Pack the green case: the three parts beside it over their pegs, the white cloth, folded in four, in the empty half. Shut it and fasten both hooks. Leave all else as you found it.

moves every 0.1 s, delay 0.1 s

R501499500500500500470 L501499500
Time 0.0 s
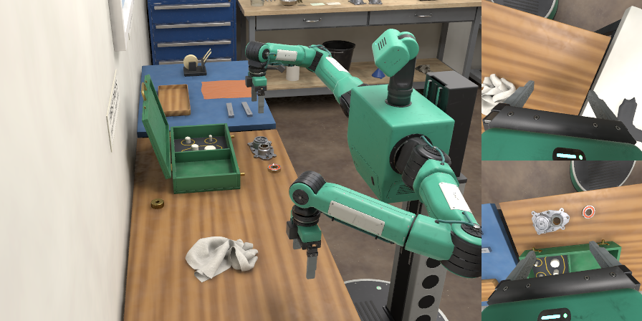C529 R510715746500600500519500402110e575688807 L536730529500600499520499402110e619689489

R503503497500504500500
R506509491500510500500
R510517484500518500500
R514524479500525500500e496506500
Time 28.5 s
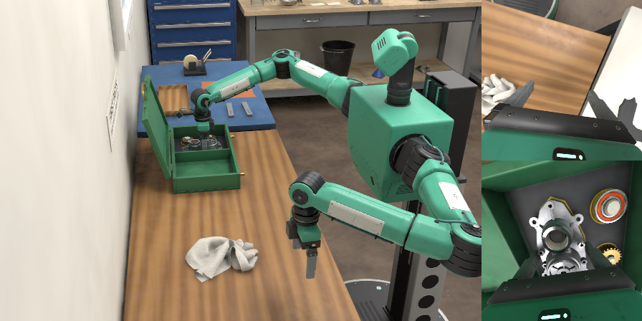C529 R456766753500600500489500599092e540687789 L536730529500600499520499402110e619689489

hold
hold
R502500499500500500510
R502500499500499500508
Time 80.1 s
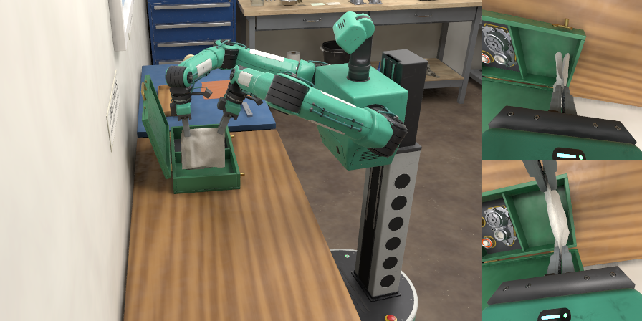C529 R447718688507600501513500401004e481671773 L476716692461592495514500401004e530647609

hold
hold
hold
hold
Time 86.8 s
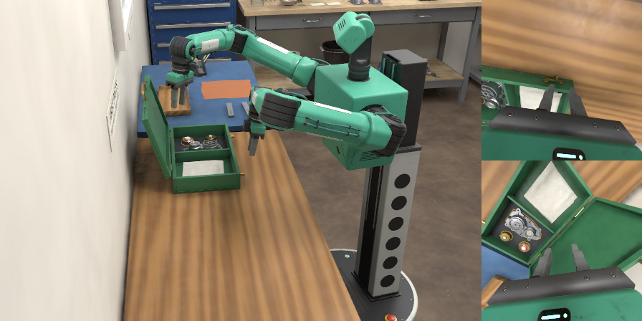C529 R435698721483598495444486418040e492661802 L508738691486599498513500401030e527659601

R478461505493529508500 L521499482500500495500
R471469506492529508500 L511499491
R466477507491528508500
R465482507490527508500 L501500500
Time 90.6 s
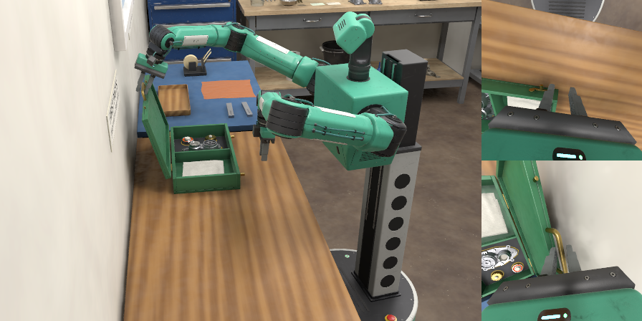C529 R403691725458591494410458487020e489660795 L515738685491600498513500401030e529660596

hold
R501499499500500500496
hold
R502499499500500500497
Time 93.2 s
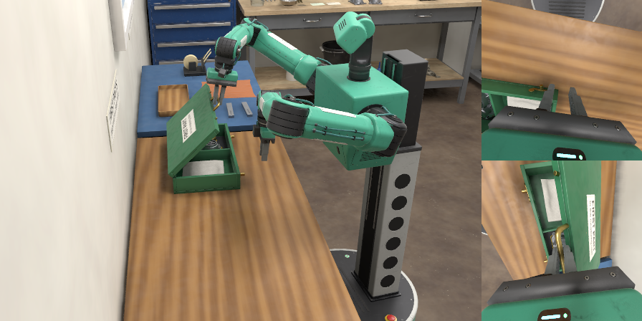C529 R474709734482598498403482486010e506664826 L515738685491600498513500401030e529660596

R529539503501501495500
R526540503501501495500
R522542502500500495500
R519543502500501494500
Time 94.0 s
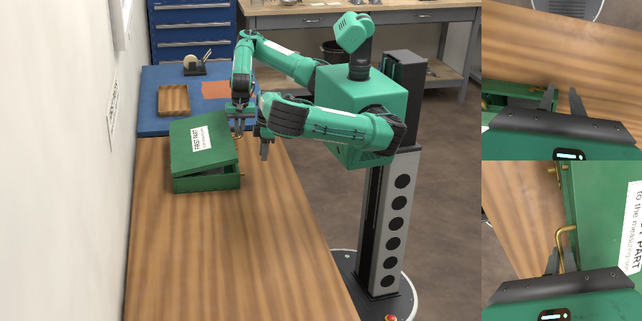C529 R493746737496600500401496486010e504679829 L515738685491600498513500401030e529660596

R504519500500501497500
R504516500500501498500
R503509500
hold
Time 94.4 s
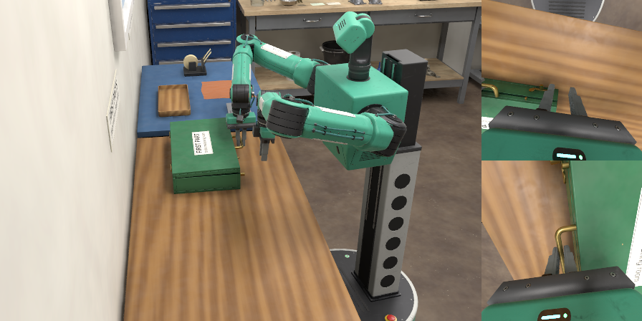C529 R494754737499600500401499486010e503682828 L515738685491600498513500401030e529659596

hold
R502500500500501499512
hold
R501499499
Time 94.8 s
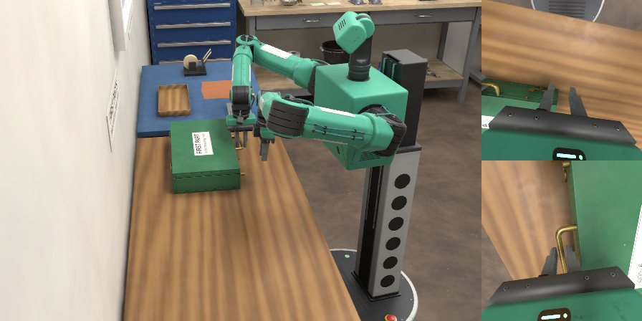C529 R495755738500600500401500486022e503682828 L515738685491600498513500401030e529659596

hold
hold
hold
hold
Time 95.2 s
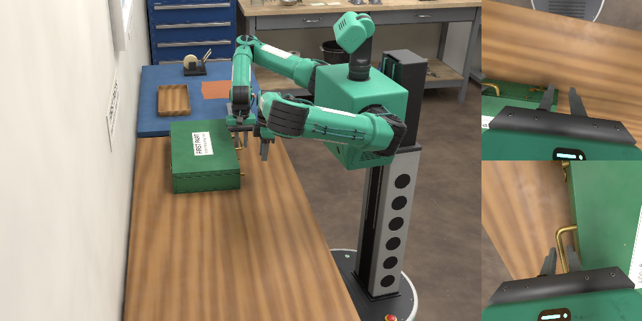C529 R494755737500600500401500487022e503682828 L515738685491600498513500401030e529660596

R501489500
R501478500500499501508
R501474505500493501500
R500477512500486500500e513493511
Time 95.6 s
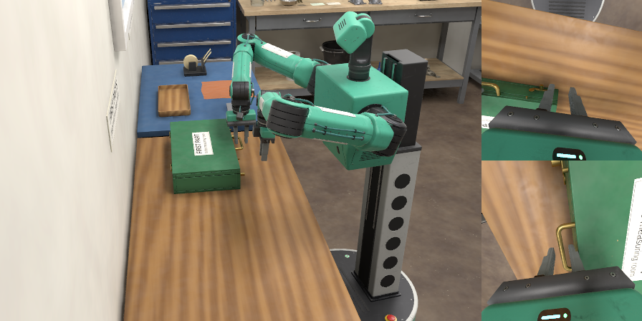C529 R494748738499600500402499483030e505680830 L515738685491600498513500401030e529660596

R499489519501479500500e516499516
R498500525501473501500e520507520 L500500500
R497506527501469501500e522512523 L496506504
R497506528500468501500e525512522 L490513509500500502500
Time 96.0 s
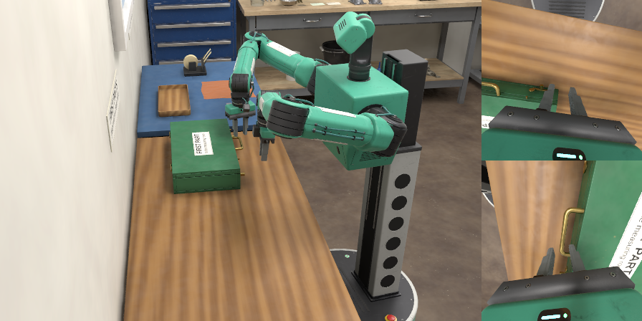C529 R493746748498600500415499447030e513682839 L514739685491600499513500401030e528660597

R497507528501469501500 L483521514500500503500
R498507528501469501500 L478526518500500504500e484514524
R497507527501468502500 L476528519500500504500e484514526
R497507526501468503500 L477527518500500504500
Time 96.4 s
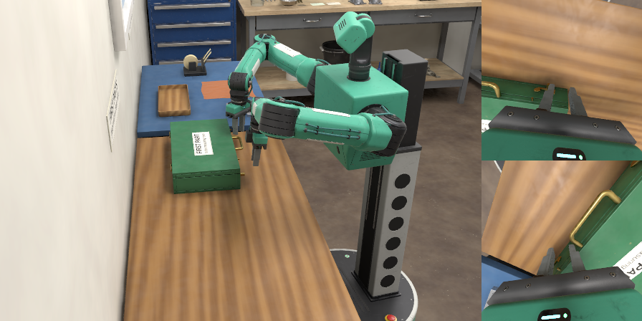C529 R491750761497600499448498415030e525687848 L505750693486599498513500401030e522665606

R497508525502469504500 L482521514500500504500
R497509524502470506500 L488513509
R497510523502471507500 L495506504
R497509521503473507500
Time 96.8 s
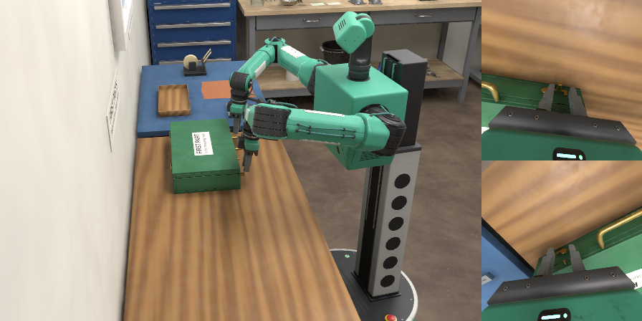C529 R489754772489599499491498400030e538693855 L498757697483599498513500401030e519670612

R498507516502479506500 L501499500500500501500
R498504510501486505500
R499502505501493503500
R501500501
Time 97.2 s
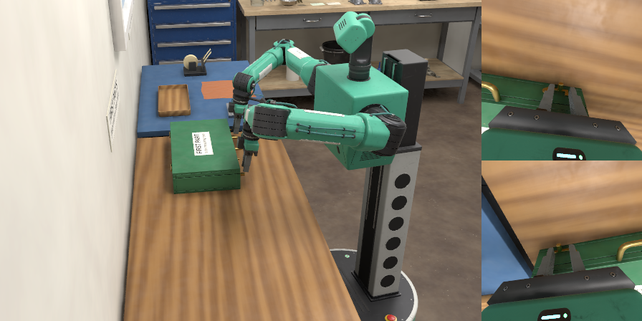C529 R488757777483598497513500401030e545696858 L498757697483598497513500401030e519670612

hold
hold
R500505500 L500505499
R498511500 L499511499
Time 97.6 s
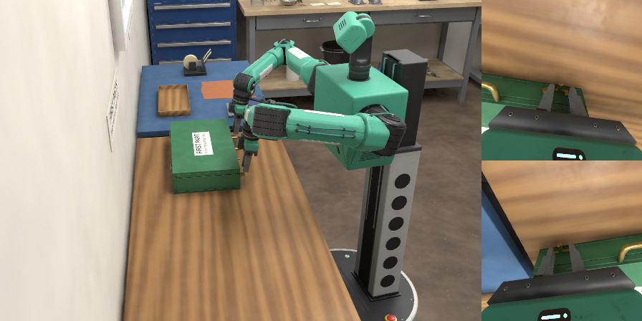C529 R488757777482598498514500401030e545696858 L498757697483598498513500401030e519670612

R497515501 L498515500
R496516501 L497515500
R497515501 L498514499
R498511500500500500500 L499511499
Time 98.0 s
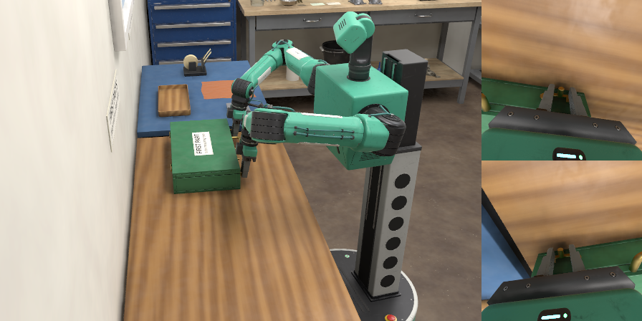C529 R486765778482598498513500401030e543696857 L497764697483598497513500401030e517674613

R500506500 L500506500
hold
hold
R501499499500500500494 L501499499500500500494
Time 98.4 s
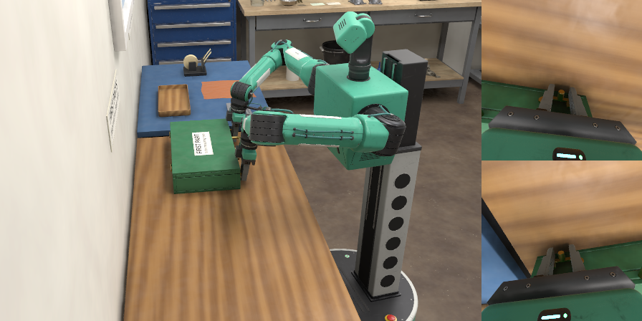C529 R485767778483598498513500401030e543696857 L496766698483598498513500401030e517676614

R501499499
R501499499500500500494 L501499499
L501499499500500500494
R501498500500500500494
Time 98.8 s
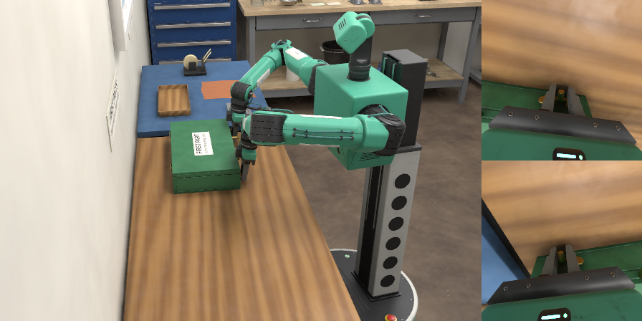C529 R485767778483598498513500401018e543696857 L496766697483598497513500401018e517676614

L501499499500500500494
R502499498500500500496
L502499499500500500496
hold
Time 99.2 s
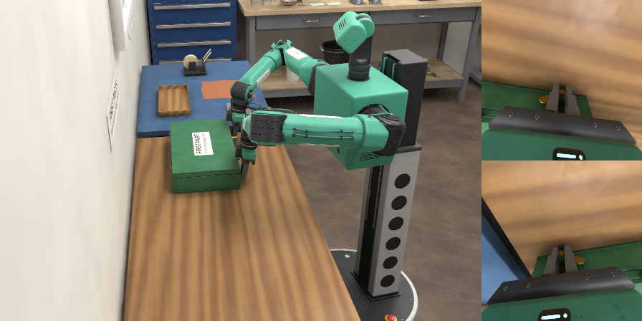C529 R485767778483599498513500401012e543696857 L496766698483599497514500401012e517676614

L502499499500500500496
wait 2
R501492499 L502493498
R501486499 L501487498
R502482496 L501483500
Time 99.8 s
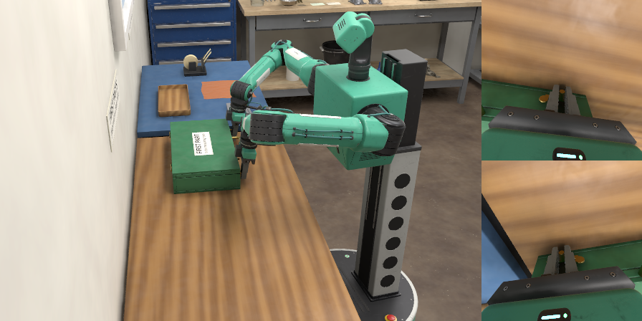C529 R485765778483599498513500401012e543696857 L496764697483599497514499401012e517674613

R502482493 L501482504
R502484490 L500484508
R503487487 L500486511
R503490484 L499489514502501501500
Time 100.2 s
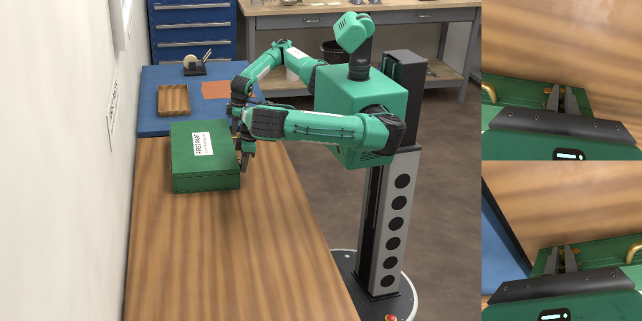C529 R485759777483599499513501401012e543695857 L496758699483599496514498401012e517672614

R503494484 L499493515
R503498489 L500498511
R502500495
L501502503
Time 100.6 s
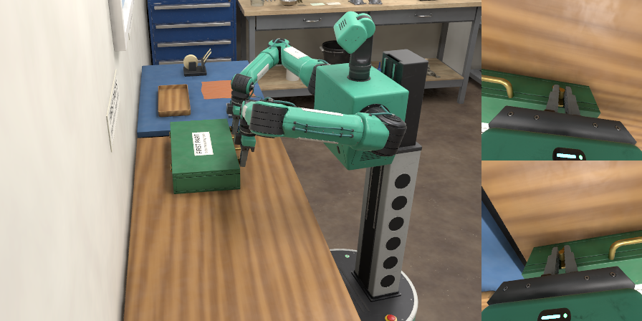C529 R486756772483598498513501401012e539694855 L496755703483598497514499401012e517670617

hold
R502500498500500500512 L501502501501501500512
hold
hold
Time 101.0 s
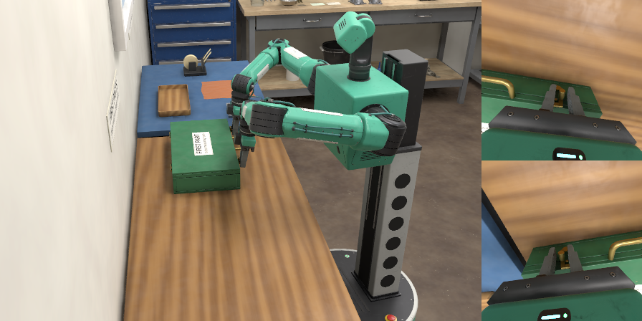C529 R486757772483599498513501401024e538694855 L495756703483598497513500401024e517671617

hold
R502497499 L503497500
R506489500 L506489500e502492501
R510480501500500500540 L510480500500500499540e504486499
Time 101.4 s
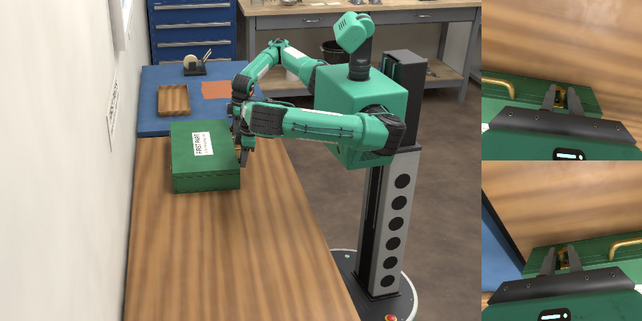C529 R487756772483599498513500401024e538694855 L496755703483598498513500401024e517671617

R514470504500500497540 L515470497500500497540
R516463508501500494540 L517463494501499495540
R516458512501500492540 L518458491501499492540
R515457514501500490540 L518457489501500490540
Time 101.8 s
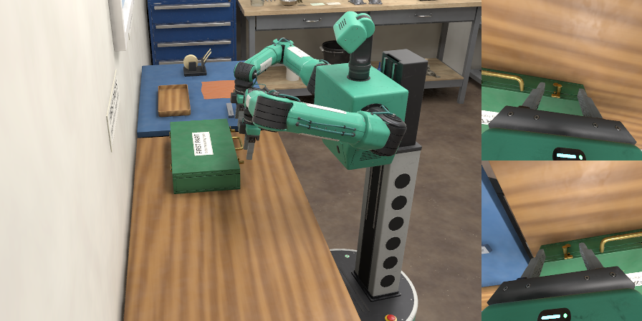C529 R493740776490599499513500401091e544694857 L503739702490599499514500401089e521662613

R512465512501500491500 L515464490501500491520
R509476508501499493500 L511476493501500493500
R505487504501500496500 L506488496
hold
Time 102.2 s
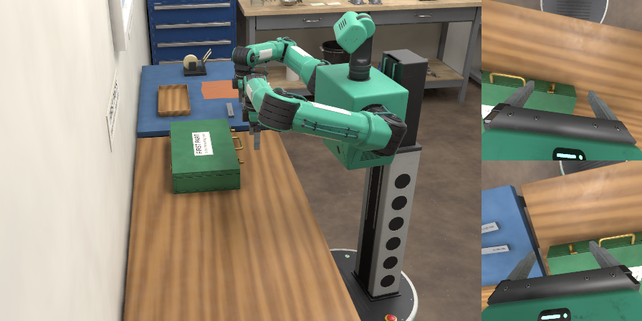C529 R496730779499600499514499401110e544693857 L508729699500600500514500401109e523660608

hold
hold
hold
hold
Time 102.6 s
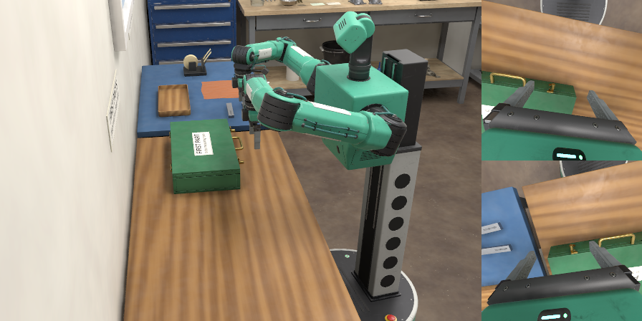C529 R496729780500600500513500401110e544693857 L508728699500600500514500401109e524660608

hold
hold
hold
hold
